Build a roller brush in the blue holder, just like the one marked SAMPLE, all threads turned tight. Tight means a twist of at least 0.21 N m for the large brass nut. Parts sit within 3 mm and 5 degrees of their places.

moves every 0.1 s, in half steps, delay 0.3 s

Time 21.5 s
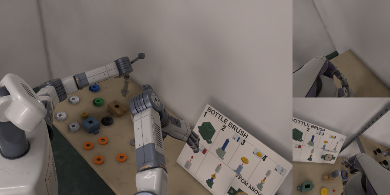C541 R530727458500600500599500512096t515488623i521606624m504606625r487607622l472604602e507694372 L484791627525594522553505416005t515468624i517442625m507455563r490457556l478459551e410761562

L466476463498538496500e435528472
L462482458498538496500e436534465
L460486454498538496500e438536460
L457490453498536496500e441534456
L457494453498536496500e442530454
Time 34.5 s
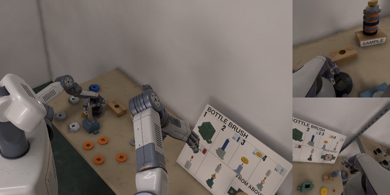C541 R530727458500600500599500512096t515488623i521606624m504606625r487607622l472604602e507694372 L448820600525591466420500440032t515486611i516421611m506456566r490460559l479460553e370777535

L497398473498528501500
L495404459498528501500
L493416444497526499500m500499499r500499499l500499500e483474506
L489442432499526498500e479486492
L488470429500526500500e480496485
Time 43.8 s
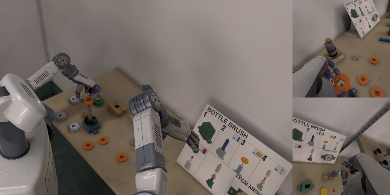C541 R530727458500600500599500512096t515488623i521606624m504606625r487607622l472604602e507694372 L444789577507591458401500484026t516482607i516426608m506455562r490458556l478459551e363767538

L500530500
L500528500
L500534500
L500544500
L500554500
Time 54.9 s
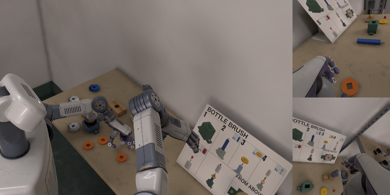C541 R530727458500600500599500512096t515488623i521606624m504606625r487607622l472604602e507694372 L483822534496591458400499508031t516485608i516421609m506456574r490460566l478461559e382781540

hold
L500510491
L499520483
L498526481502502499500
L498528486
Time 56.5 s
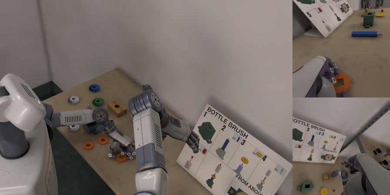C541 R530727458500600500599500512096t515488623i521606624m504606625r487607622l472604602e507694372 L483831530496591458400500509026t516481606i516425607m506456572r490460564l479461557e381784537

L499474503500498500500m500500497r500500497l500500498
L493452510500490500500m500500497r500500497l500500498
L484438518500478500500
L470428531500470500500m500500497r500499498l500499498
L459426545500466500500
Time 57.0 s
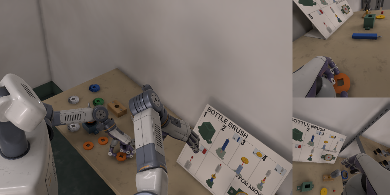C541 R530727458500600500599500512096t515488623i521606624m504606625r487607622l472604602e507694372 L482826531497591458400500506026t516481607i516425607m506456567r490460560l479461554e380782538

L452428554500464500500
L448434560500462500500m500499498r499499499l500499499
L444440567500462500500
L441446568500462500500
L440448571500462500500r500499499l500499499
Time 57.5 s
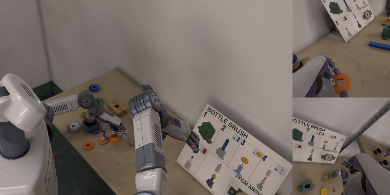C541 R530727458500600500599500512096t515488623i521606624m504606625r487607622l472604602e507694372 L472807543511591459403500475026t516481607i517425607m506456564r490459557l479459552e366777533

L440452571500464500500
L438456572500464500500
L438462572498464501500
L441470568498462501500
L446478561500464500500e495510480
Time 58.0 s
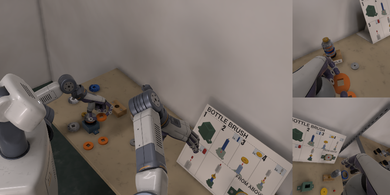C541 R530727458500600500599500512096t515488623i521606624m504606625r487607622l472604602e507694372 L457794562524591465417501444026t516481607i517425607m506455563r490458556l478458551e357774525

L460490547501476502500e512526482
L474502531501488502500e513522490
L488506518
hold
hold
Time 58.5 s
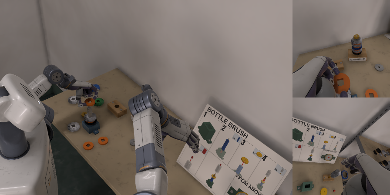C541 R530727458500600500599500512096t515488623i521606624m504606625r487607622l472604602e507694372 L445789576532591472434500425026t516481607i517425607m506455563r490458556l478458551e357776520

L499500498
hold
hold
L500512500
L501526502500498500500
L501532502
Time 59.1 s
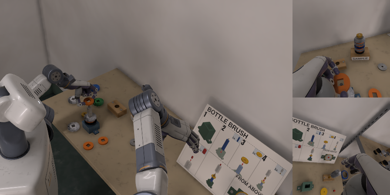C541 R530727458500600500599500512096t515488623i521606624m504606625r487607622l472604602e507694372 L444789577531591472434500425026t516481607i517425607m506455563r490458556l478458551e357776521

L500534500
L499530498
L500526500
L500528500
L500534500t501494499r500499499
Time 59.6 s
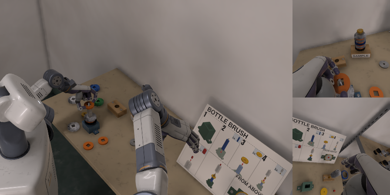C541 R530727458500600500599500512096t515488623i521606624m504606625r487607622l472604602e507694372 L444797577532591472435500424026t516481607i517425607m506455563r490458556l478458551e357779517

L500540500
L500544500
L500542500
L500532500
L500520500
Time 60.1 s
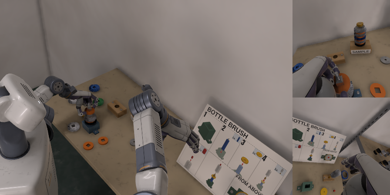C541 R530727458500600500599500512096t515488623i521606624m504606625r487607622l472604602e507694372 L444805577532591472434500424026t517482607i517425607m506455563r490457556l478458551e358781515

L500512500t501495499i500505499
Lt500498500i500502500
L500500500t500501500i500499500
Lt499503501i500497500
Lt499504502i500497501
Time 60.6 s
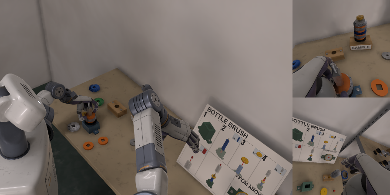C541 R530727458500600500599500512096t515488623i521606624m504606625r487607622l472604602e507694372 L444812577532591472435500424027t517482607i516425608m506455563r490457555l478458551e359783512

hold
Lm500500502r500501501l500501501
L500498500
L496486502m500501504r500501502
L495472509t500500499m500501506r500501506l501502505
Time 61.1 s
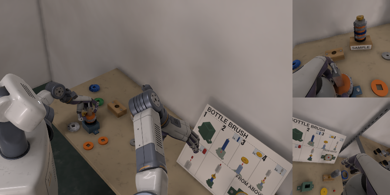C541 R530727458500600500599500512096t515488623i521606624m504606625r487607622l472604602e507694372 L444811577532591472435500424032t516485609i516422609m506455563r490457555l478458551e359783513

L492472532500498500500m500501507r500501505
L492484561500496500500t499503504i499496505m500500506
L490498586499492498500m500500504r500500502l500500502
L490508599499486498500i499497504r500500502l500500502
L487516604500484500500
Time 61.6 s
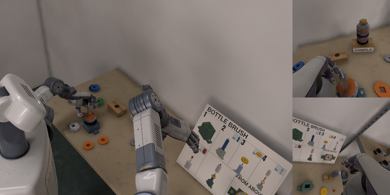C541 R530727458500600500599500512096t515488623i521606624m504606625r487607622l472604602e507694372 L443806584532591473436500423033t516486609i516420610m506457572r490459562l479461556e359781518

L487518604503484501500m500500501r500500502l500500502
L489520602503484501500r500500502
L490522601500484500500
L489524603500484500500r500500502l501500501
L489526602503484501500
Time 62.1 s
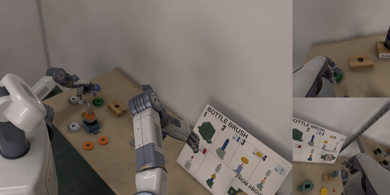C541 R530727458500600500599500512096t515488623i521606624m504606625r487607622l472604602e507694372 L440809608535590476445500417037t515489613i515417614m506457574r490459564l478461558e366779529

L489526602503484501500
L490526601503484501500
L494528595503484501500
L495528586501484502500
L496526565501488502500
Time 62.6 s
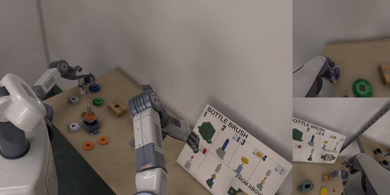C541 R530727458500600500599500512096t515488623i521606624m504606625r487607622l472604602e507694372 L438816637539590482458500409037t515489613i515417614m506457574r490459566l479461560e382774547

L499522547
L500516524
hold
hold
hold
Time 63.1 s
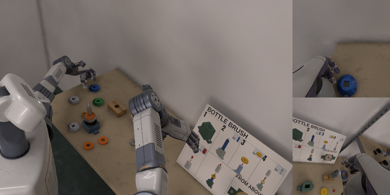C541 R530727458500600500599500512096t515488623i521606624m504606625r487607622l472604602e507694372 L437822653540590485465500406037t515489613i515417614m506457574r490459566l479461560e398765558

L507512497
L515522495500498500500
L517528494
L514528496
L507522497
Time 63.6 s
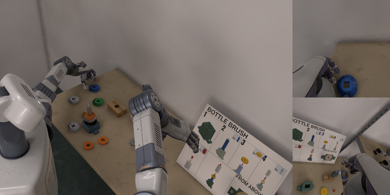C541 R530727458500600500599500512096t515488623i521606624m504606625r487607622l472604602e507694372 L439825652540591485465500406037t515489613i515417614m506457574r490459566l479461560e399767558

L502516499t501496495i501506493
L500508500t502488494i502512494
L500504500i502511495
Lt499499502i500501502r500500499
Lt499498503i500504502m500500497r500500497l500500498
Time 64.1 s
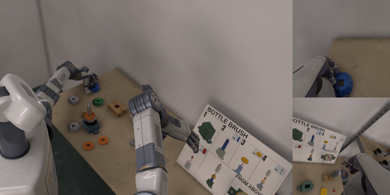C541 R530727458500600500599500512096t515488623i521606624m504606625r487607622l472604602e507694372 L440830651540590485466500406032t516486610i516421609m506457574r490459566l479461560e402767558

L500500500t499495502i500507501
Li501507499m500500497r500500497l501500497
L500502500t500493499i501507498m500500497r500500497
L500490500m500500497l501500497
L500476496m500500497r500500497
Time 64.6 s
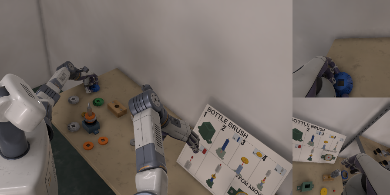C541 R530727458500600500599500512096t515488623i521606624m504606625r487607622l472604602e507694372 L440830651540591486466500406032t515486611i515421612m506457571r490459563l479461557e402767558

L502462479m500500497l500500498
L503454457500502500500m500500497r499500497l500500498
L504446435500504500500
L504440421500504500500m500500497r500499497l500499498
L505440414500504500500e422514447
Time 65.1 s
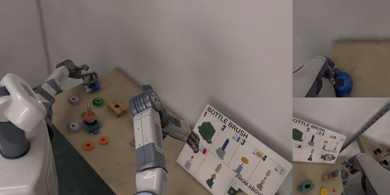C541 R530727458500600500599500512096t515488623i521606624m504606625r487607622l472604602e507694372 L441823647539591485465500406032t515486611i515421611m506456567r490460560l479461554e392771553

L506442412499504498500e431508450
L506444412499506498500m500499499r499499499l500499499
L506446412
L506446410497506499500
L507448409m500499499r500499499l500499499
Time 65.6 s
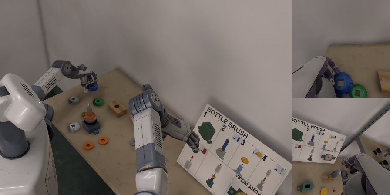C541 R530727458500600500599500512096t515488623i521606624m504606625r487607622l472604602e507694372 L442809627539591485463501407032t515486611i515421611m506456564r491459557l479460552e375775542

L507450409499506498500
L507452407
L506454405498506501500
L508458405
L507466413497504499500
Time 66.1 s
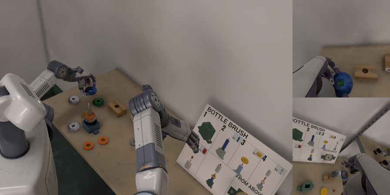C541 R530727458500600500599500512096t515488623i521606624m504606625r487607622l472604602e507694372 L443794601539591484459501409033t515486611i515421611m506455562r490457556l478458550e362777527

L507478422499504498500
L505496443499504498500
L503508463
L502510484
L502506495498502501500
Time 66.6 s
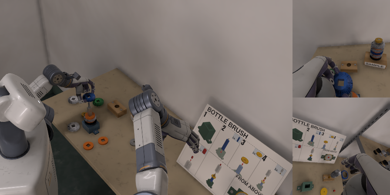C541 R530727458500600500599500512096t515488623i521606624m504606625r487607622l472604602e507694372 L444787580538591483457501410033t515486611i515421611m506455562r490457556l478458550e357778518

L502500499
hold
L498502501
L498512501
L500524500
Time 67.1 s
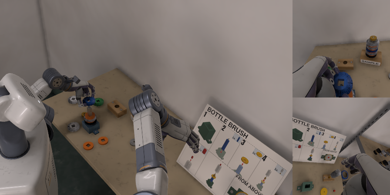C541 R530727458500600500599500512096t515488623i521606624m504606625r487607622l472604602e507694372 L445788577538591482456500410033t515486611i515421611m506455562r490457556l478458550e357779516

L500530500
L500534500
L500530500
L500528500
L500538500t502494499
